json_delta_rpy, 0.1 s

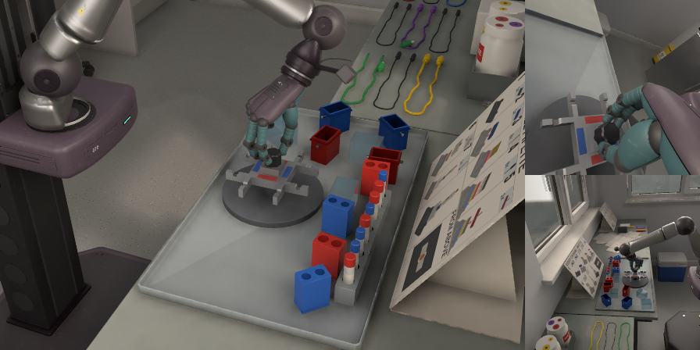R 526 -9 101, 0 -1 -100, -59 -81 0, 23, tips 15 28 124, 25 65 125, 6 67 126, -10 43 56, -22 42 51. Base. Camera 882 -968 778, -30 76 -58, 93 36 -1

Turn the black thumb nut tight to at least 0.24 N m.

{"arm": {"grip": 0.08, "thumb": {"thumb_x": 0.1, "thumb_y": -0.1, "thumb_z": 1.0}}}
